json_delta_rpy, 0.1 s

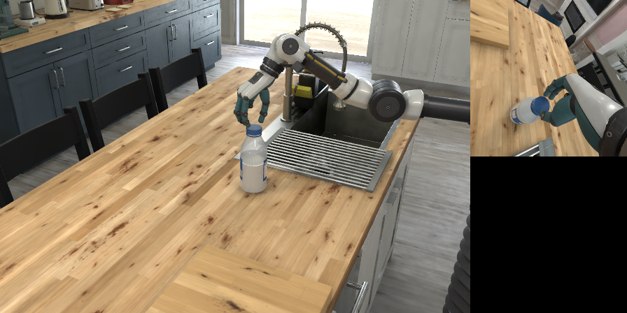R 660 -466 1144, -1 0 -100, 99 16 -1, 31, tips 15 24 124, 24 69 126, 6 70 125, -10 40 66, -21 39 60. Camera 1082 724 1710, -26 -84 -48, -96 30 -1

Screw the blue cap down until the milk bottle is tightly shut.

{"arm": {"position": {"x": -0.9, "y": 0.0, "z": -5.4}}}
